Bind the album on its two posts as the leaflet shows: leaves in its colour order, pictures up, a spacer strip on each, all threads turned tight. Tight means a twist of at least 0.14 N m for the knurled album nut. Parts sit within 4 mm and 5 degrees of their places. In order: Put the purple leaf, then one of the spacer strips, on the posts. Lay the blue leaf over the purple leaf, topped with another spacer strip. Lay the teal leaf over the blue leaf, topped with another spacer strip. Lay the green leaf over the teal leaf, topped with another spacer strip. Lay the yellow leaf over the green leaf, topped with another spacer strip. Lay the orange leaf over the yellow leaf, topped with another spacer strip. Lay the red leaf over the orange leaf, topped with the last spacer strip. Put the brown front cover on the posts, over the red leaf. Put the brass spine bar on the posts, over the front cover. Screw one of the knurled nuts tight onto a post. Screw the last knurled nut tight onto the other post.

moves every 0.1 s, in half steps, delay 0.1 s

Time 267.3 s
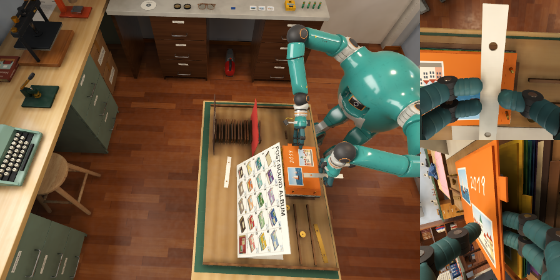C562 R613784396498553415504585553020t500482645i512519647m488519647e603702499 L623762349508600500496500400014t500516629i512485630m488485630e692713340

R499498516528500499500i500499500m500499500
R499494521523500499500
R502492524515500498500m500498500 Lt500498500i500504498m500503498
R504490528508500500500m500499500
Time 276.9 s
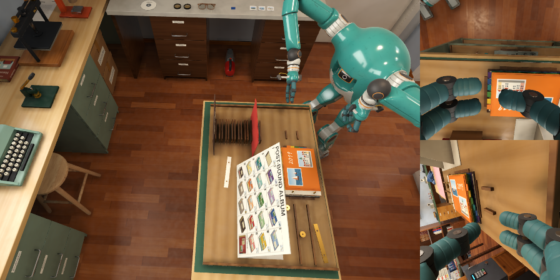C562 R609775464496550414506586550020t500481645i512518646m488518647e603698571 L648736401500600500495500400015t500517630i512484630m488484631e714706382

B494484498
B496490499
hold
B501497500
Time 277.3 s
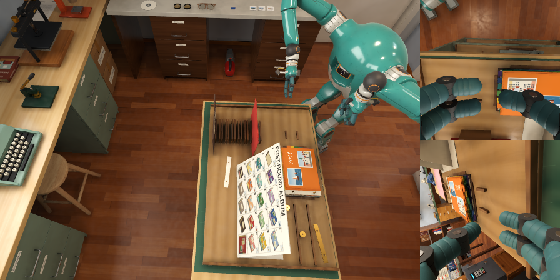C562 R609775469496550414506586550020t500481645i512518646m488518647e603698577 L647736406500600500494500400015t500517630i512484630m488484631e714706387

B505494499
B508489499
B511484498
B513480498
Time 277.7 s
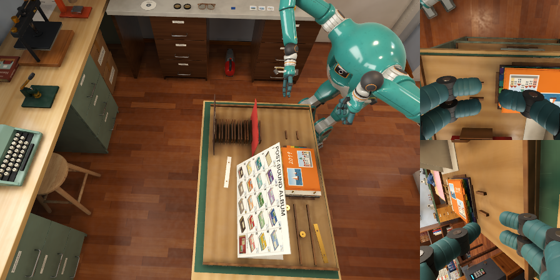C562 R604775472495551414506586550020t500481645i512518646m488518647e599698580 L643736408500600500494500400015t500517630i512484630m488484631e709706389

B516476497
B518472497
B521469496
B523467496
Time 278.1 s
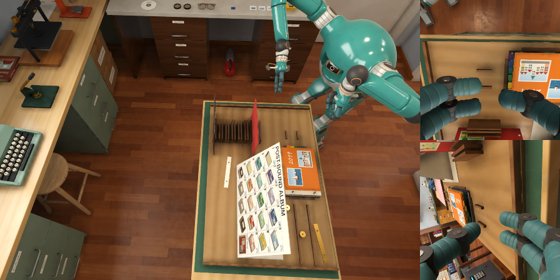C562 R592775480494551414506586550020t500481645i512518646m488518647e587698588 L630736416500600500493500400015t500517630i512484630m488484631e696706397

B524465496
B525464496
B525462496
B526462496
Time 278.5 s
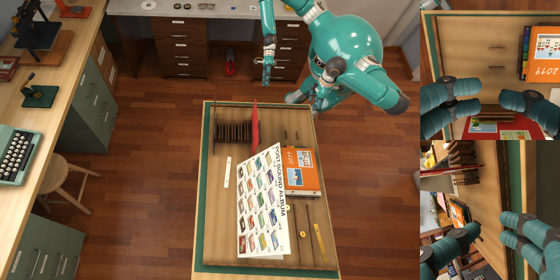C562 R575775491493551414507586550020t500481645i512518646m488518647e572698599 L612736427500600500492500400015t500517630i512484630m488484631e678706407

B526462496
B525463496
B524465496
B522467496
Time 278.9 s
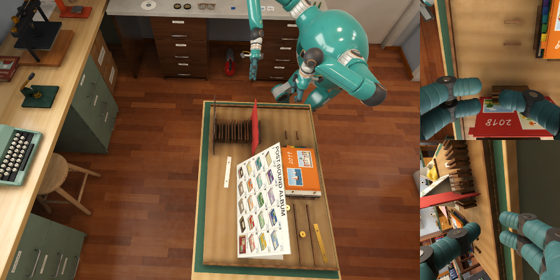C562 R558775503492551414508586550020t500481645i512518646m488518647e556698611 L594736438500600500491500400015t500517630i512484630m488484631e660706417

B521469496
B519472497
B517476497
B514480498
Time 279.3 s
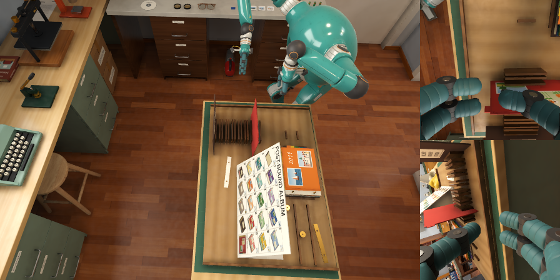C562 R545775512491550414508586550020t500481645i512518646m488518647e544698620 L580736447500600500490500401015t500517630i512484630m488484631e646706425

B511484498
B507489499
B504494499
B502498500
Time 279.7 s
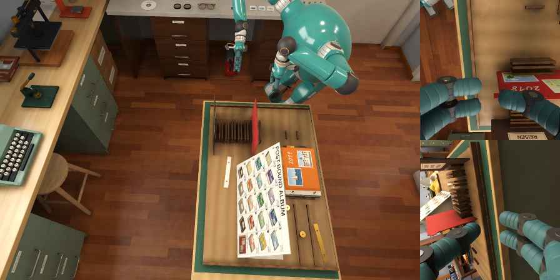C562 R539775516491550414508586550020t500481645i512518646m488518647e539698624 L575736451500600500489500401015t500517630i512484630m488484631e640706429

B505499499
B507499499
B506499499
hold
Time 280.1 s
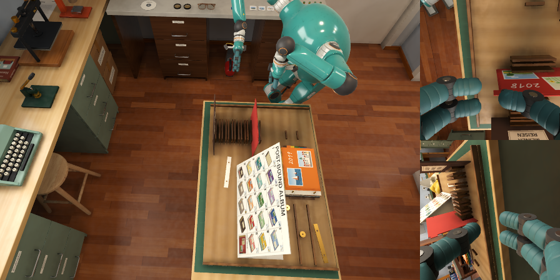C562 R537775516491551414509586550020t500481645i512518646m488518647e537698624 L572736451500600500489500401015t500517630i512484630m488484631e638706428

hold
hold
hold
hold
